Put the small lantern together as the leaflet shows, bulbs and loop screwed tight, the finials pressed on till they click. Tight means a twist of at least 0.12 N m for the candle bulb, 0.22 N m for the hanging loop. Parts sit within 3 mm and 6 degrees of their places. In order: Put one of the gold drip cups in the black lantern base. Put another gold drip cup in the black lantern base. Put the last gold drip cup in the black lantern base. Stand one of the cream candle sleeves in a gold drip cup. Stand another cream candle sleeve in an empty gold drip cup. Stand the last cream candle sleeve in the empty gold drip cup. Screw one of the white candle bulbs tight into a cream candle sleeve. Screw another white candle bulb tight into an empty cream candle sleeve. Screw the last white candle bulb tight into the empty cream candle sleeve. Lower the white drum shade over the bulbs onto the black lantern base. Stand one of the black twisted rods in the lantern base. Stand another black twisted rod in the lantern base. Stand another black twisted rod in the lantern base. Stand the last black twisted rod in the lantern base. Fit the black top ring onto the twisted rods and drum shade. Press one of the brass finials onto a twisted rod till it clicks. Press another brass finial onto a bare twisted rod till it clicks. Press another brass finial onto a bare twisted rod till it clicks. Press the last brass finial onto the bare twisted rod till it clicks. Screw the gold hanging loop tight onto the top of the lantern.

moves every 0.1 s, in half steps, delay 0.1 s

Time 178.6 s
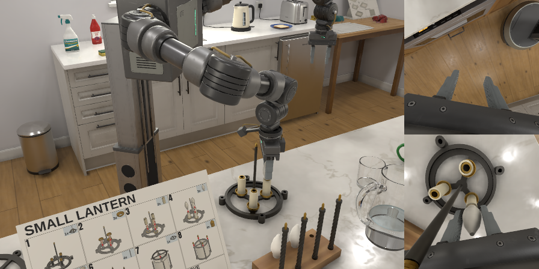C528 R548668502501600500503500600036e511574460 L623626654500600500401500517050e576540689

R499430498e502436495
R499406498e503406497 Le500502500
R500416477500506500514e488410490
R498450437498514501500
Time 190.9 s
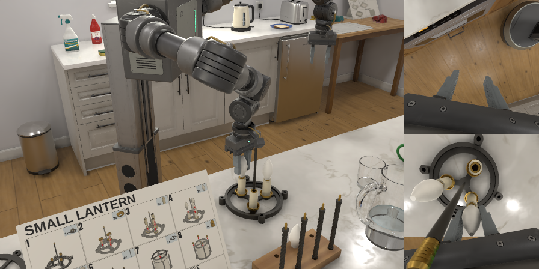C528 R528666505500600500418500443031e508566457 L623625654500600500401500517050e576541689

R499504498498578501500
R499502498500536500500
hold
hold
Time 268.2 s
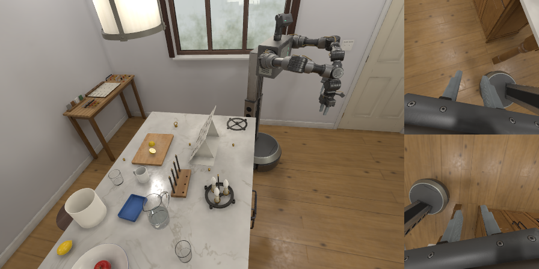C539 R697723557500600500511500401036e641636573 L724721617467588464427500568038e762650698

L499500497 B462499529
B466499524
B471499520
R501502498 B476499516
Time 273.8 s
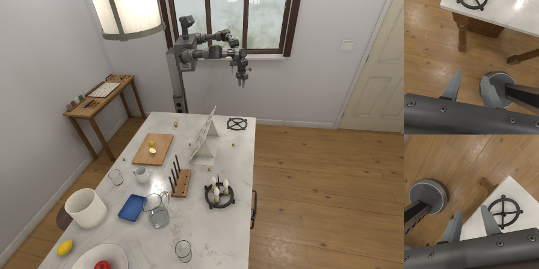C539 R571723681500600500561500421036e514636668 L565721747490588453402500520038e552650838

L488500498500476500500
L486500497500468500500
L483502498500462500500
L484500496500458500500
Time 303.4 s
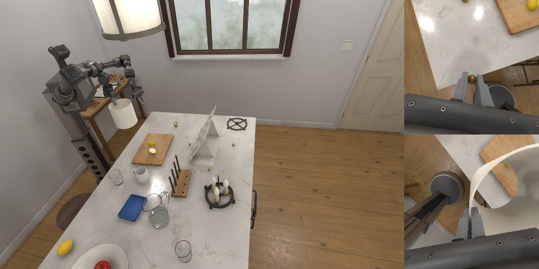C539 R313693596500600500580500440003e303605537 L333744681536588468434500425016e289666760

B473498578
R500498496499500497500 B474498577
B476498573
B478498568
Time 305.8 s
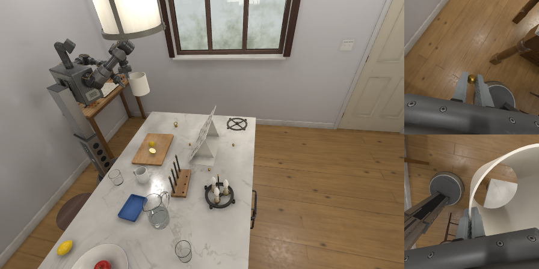C539 R310693709500600500598500521003e347605663 L260744781548588506512500401016e171666800

B562504561
B555504554
B547503545
B539502536
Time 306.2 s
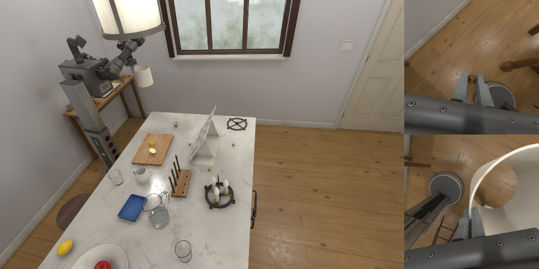C539 R310694750500600499593500538003e355605710 L248745812546588514530499404016e158666814

L500496491 B528502524
R501496489 B516501515
L502496492 B506501504
R502494488 B505501496
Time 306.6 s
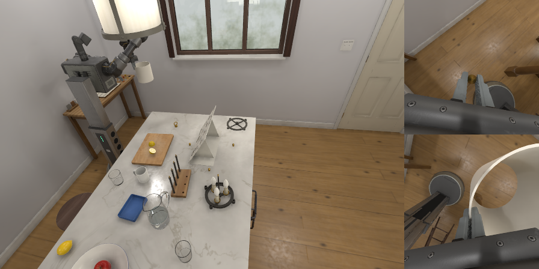C539 R308694769500600499589500546003e356605733 L241745826545588518538499407016e151666820

B509501490
B515501484
B521501477
L504506509 B528500471
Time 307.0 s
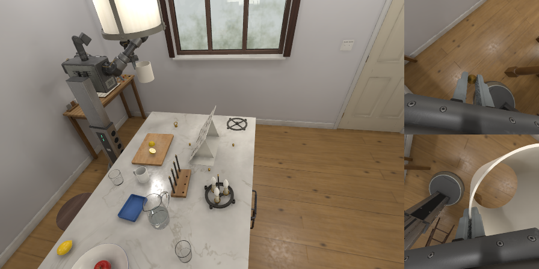C539 R311693768501600500590499544003e358605734 L245743826545587518536500407016e155666825

B534500464
B539500459
B543499454
R502498496 B548498448
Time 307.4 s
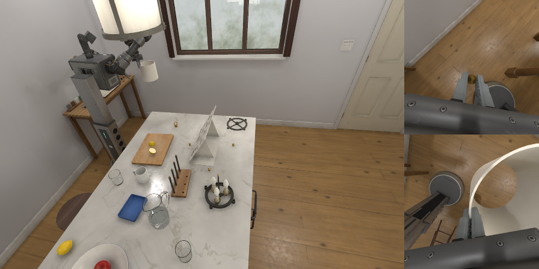C539 R321693775500600500593500536003e366605735 L261744838546588513528500404016e171666843

B553498445
B558497441
L504502505 B560497438
B564496435
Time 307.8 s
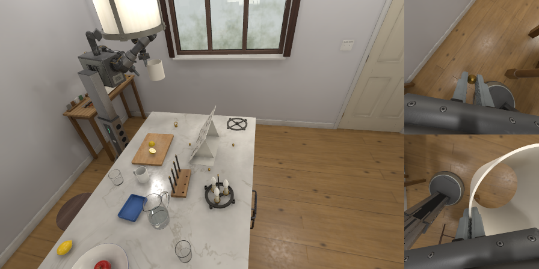C539 R340693780501600500598499522003e378605734 L289744852548588506513500401016e201666870

L502498496500502500500 B568495432
B570495430
B572495430
B573494430
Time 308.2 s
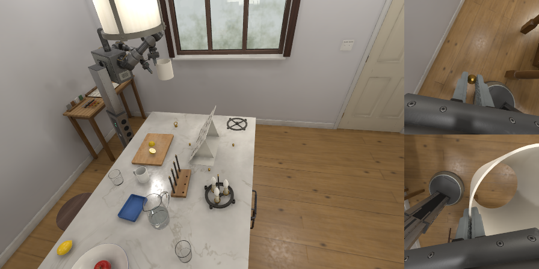C539 R365693783501600500600499503003e394605730 L329744862548588497493500400016e246666897

B574494428
R502498496 B574494430
B574494432
B573494432
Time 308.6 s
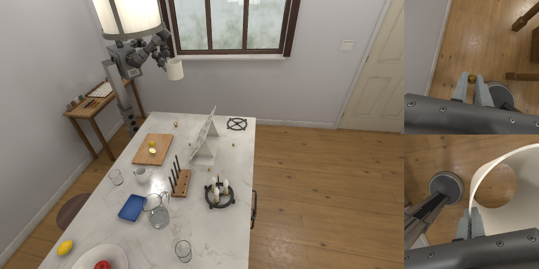C539 R393693780500600499598500482003e410605723 L374744866546588486472499404016e300666917

B573494433
B571495435
B569495438
B567495438
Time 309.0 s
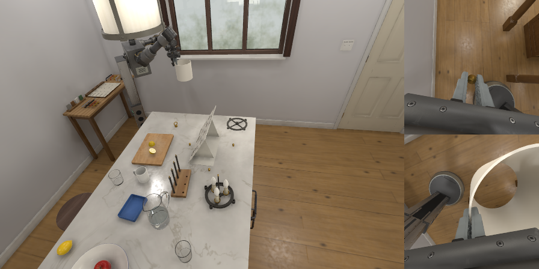C539 R419693772500600500592500462003e424605713 L419744860542588477453500412016e356666925

B564495441
B561496445
B557496449
B553497451
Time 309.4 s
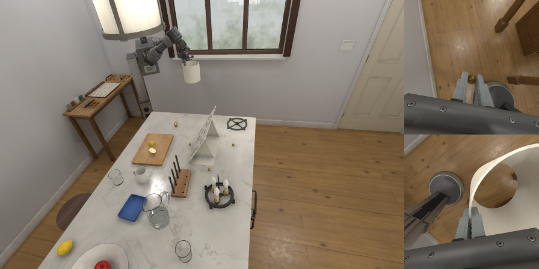C539 R441693761500600500584500446003e434605702 L456744847538588470438500421016e406666923

B548497457
B544497461
B538498466
R496496500 L496498500 B533498473
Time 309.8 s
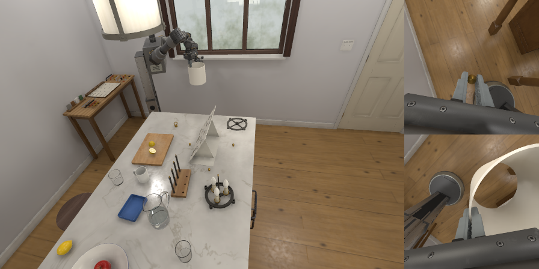C539 R456693749500600500575500434003e441605691 L483744832533588465427500431016e445666914

B528499479
B522499484
R498498504 L497498505500498500500 B515499490
B510499492
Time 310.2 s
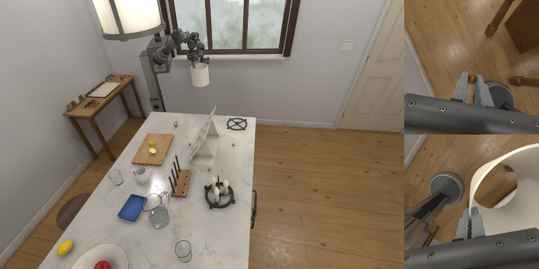C539 R464693742500600500570500429003e444605686 L498744823530588463422500437016e466666908

B505499496
B503499498
B507499497
B512499496
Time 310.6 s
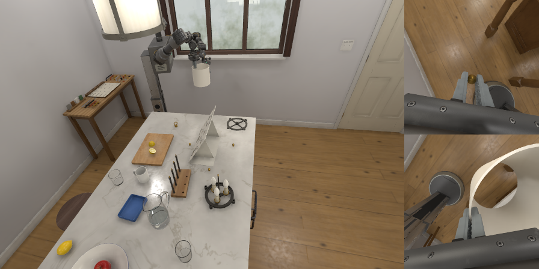C539 R466693741500600500569500428003e446605685 L501744822530588462422500437016e470666907

B518499497
B524499499
B530500500
B534500502
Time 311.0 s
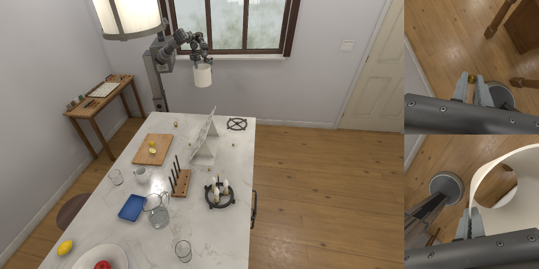C539 R471693738500600500567500426003e450605683 L508744818529588462420500440016e480666904

B539500500
R499496502 B544500498
B548500498
B553500496
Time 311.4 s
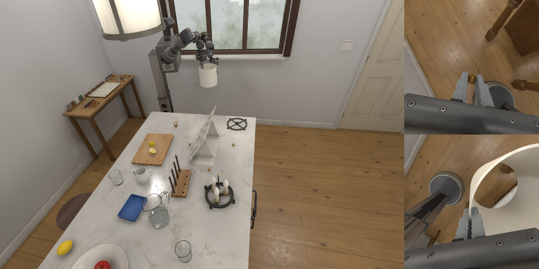C539 R486693736500600499566500425003e464605681 L524744815528588461419500441016e498666901

B557501494
B561501493
B563501491
B567501488
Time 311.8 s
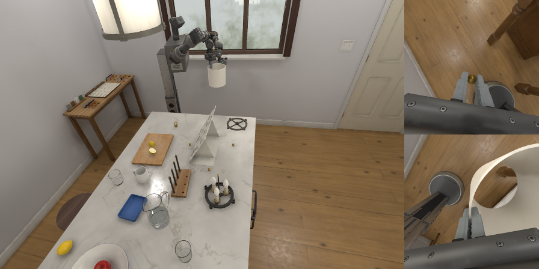C539 R508693732500600500564500423003e484605678 L549744810527588460418500443016e524666897

B569500487
L501500498 B570500485
B573500485
B574500485
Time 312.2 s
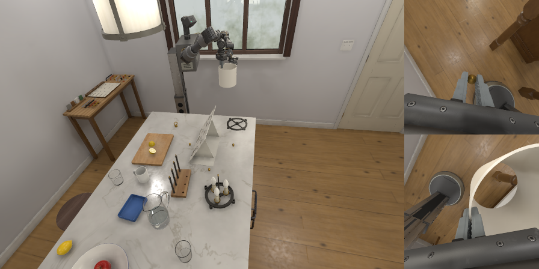C539 R534693726500600499561500420003e508605673 L578744802525588459416500446016e557666890

B574500483
B574500483
B575500482
B574499482
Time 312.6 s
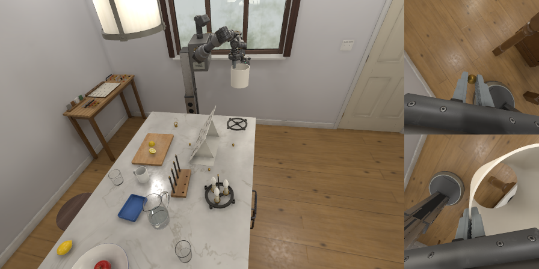C539 R562693719500600500557500418003e534605666 L609744793524588458413500450016e592666881

B574499482
B572499484
B569500486
B567500486
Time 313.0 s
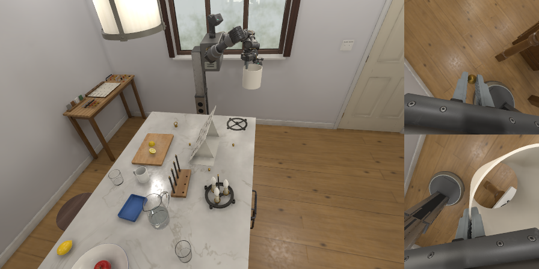C539 R589693709500600500553500415003e559605658 L640744781522588457411500454016e627666870

B565499485
B562499485
B560499487
B555500489
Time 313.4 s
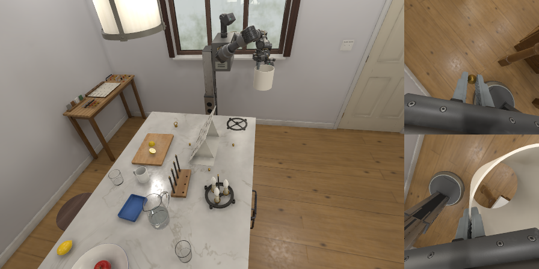C539 R613693700500600499550500413003e580605650 L666744769520588456409500458016e657666859

B551500489
B546500490
B543500490
B537500492
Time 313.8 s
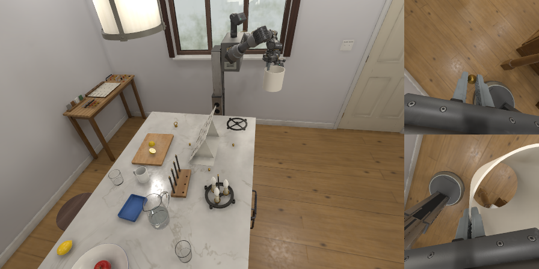C539 R632693692500600500547500412003e598605643 L688744760518588456408499461016e681666850

B533500493
B527500494
B522500495
B516500496
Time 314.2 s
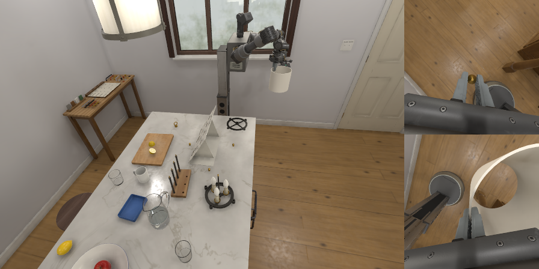C539 R644693686500600500545500411003e609605638 L701744753517588455407500463016e696666843

B510500497
B505500499
B504500499
B507500496
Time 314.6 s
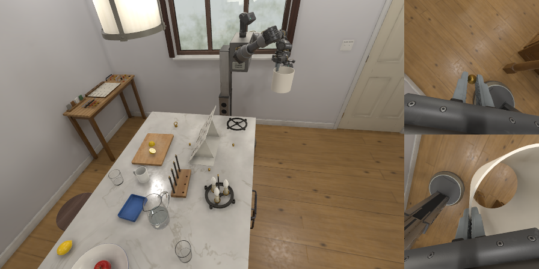C539 R648693684500600500544500410003e612605636 L705744750517588455407499464016e701666840

B514500490
B522500484
B529499478
B535499473
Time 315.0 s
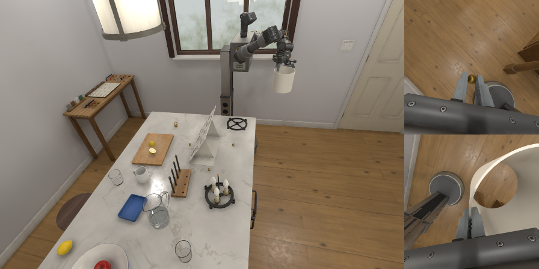C539 R650693681500600499542499409003e614605634 L709744746516588455406500466016e708666836

R503500495 L503502495 B540499470
B547498466
B552498461
B556498460
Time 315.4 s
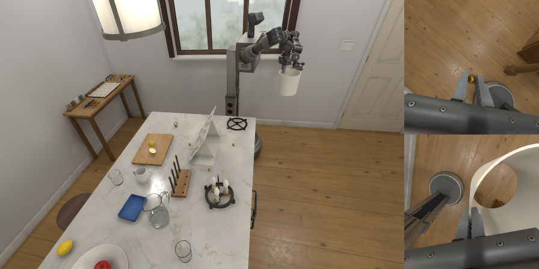C539 R658693669500600499534500406003e617605625 L722744728512588453403500475016e730666817

B561498457
B565497452
B567497450
B569496449
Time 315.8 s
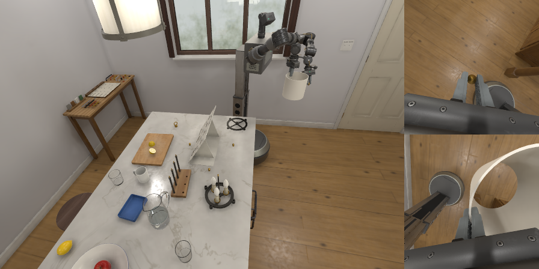C539 R668693650500600499521499402003e622605611 L740744700506588452401500487016e758666788

B573496447
B573496448
B573496449
B572496448
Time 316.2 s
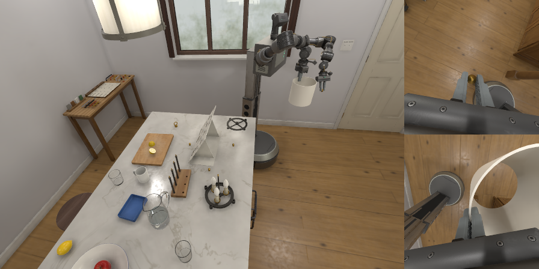C539 R676693625500600500506500400003e625605594 L755744663498588452400500503016e787666748

L497498501 B572496448
R496498500 B570496450
B569497450
B566497453
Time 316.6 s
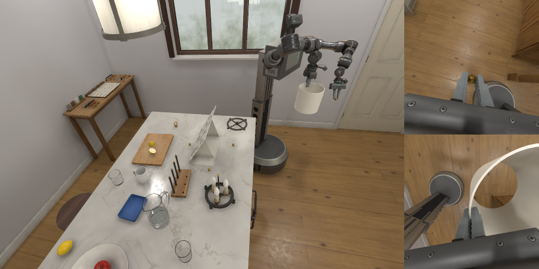C539 R681693599500600500490500400003e625605577 L765744625491588453402499518016e809666703

B562497455
B558497457
B554498462
B548498467
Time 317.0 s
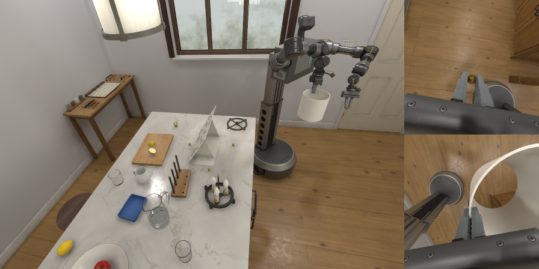C539 R682693576499600500477500403003e623605562 L768744590484588455405499532016e823666662

B544498469
B537498472
B530499479
B524499484
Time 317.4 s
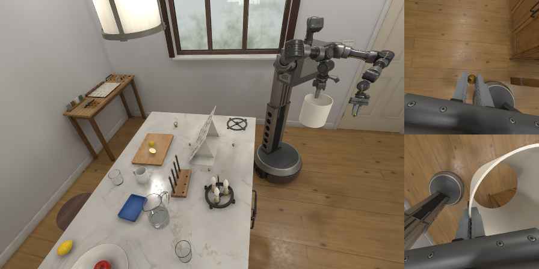C539 R680694560500600500468500405003e621605552 L767744566480588456409499541016e829666632

L501496507 B518499489
R501494507 B511499492
hold
hold
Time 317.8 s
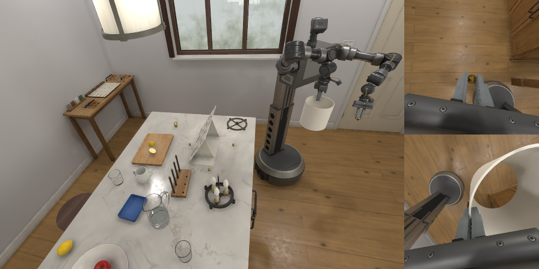C539 R680693553500600500464500407003e620605547 L767744556479588457410500544016e831666620

hold
hold
hold
hold
